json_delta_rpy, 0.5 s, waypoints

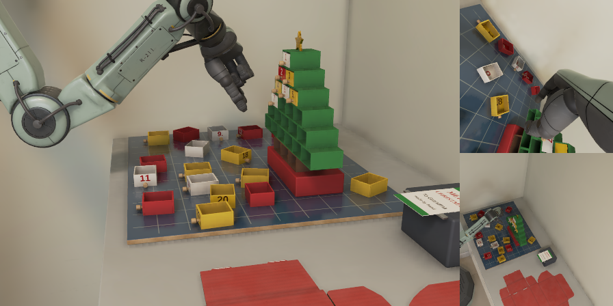R 635 47 151, 46 -12 -88, 26 97 0, 30, tips 20 22 149, 19 90 150, 8 52 89, -13 48 80. Base. Camera 380 -938 363, 22 93 -31, 97 -23 -1

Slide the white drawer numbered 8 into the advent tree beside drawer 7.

{"arm": {"position": {"x": -29.9, "y": 38.8, "z": -22.6}, "rotation": {"roll": 1.3, "pitch": 4.9, "yaw": -37.6}, "thumb": {"thumb_x": 0.1, "thumb_y": -0.2, "thumb_z": 0.0}, "index": {"index_x": -0.2, "index_y": -0.3, "index_z": 0.0}, "middle": {"middle_x": 0.0, "middle_y": 0.3, "middle_z": -0.2}, "ring": {"ring_x": 0.0, "ring_y": 0.0, "ring_z": 0.1}}, "base": {"forward": 0.4, "left": 0.0, "turn_left": 0.0}}
